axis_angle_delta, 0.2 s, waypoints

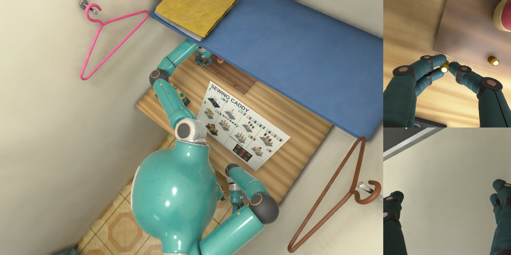R 267 -113 109, 17 -99 -1, 35 7 -93, 126, tips 0 -75 146, 12 74 147, -12 74 147. L 33 742 54, 1 1 -100, 95 -33 1, 3, tips 0 10 145, 12 -9 146, -12 -12 146. Base. Camera 162 35 1073, -15 28 -95, 99 10 -13

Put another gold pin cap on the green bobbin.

right position: 0.0 0.0 0.0
left position: -1.9 -4.3 1.6; rotation: -0.58 0.04 0.82 1.2; gripper: 0.0; thumb: 0.0 -0.9 -0.4; index: 0.0 0.7 -0.3; middle: 0.0 0.6 -0.3
base: 0.0 0.0 0.0
